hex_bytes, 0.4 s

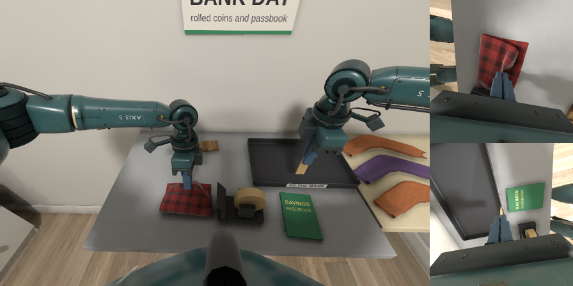R 239 352 312, 1 100 0, -4 0 -100, 1. L -77 442 295, -1 96 -27, 5 27 96, 2. Base. Camera 1269, 0 69 73, 100 0 0

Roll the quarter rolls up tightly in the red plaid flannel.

800800800800800800FFF7FC8ED7E290F7F47FEFFF800800800
